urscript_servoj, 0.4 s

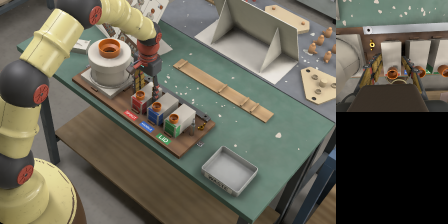R joints -16 27 27 84 0 42 8, 628 171 59, 0 0 -100, 15 -99 0, 62. Torso joints 255. Camera -153 -745 1316, 46 47 -75, 76 -65 6
servoj([-0.2788, 0.4660, 0.4733, 1.4605, -0.0038, 0.7344, 0.1327])
rq_move(134)
set_torso([0.255])

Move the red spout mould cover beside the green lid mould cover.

servoj([-0.2790, 0.4689, 0.4724, 1.4576, -0.0047, 0.7372, 0.1336])
rq_move(167)
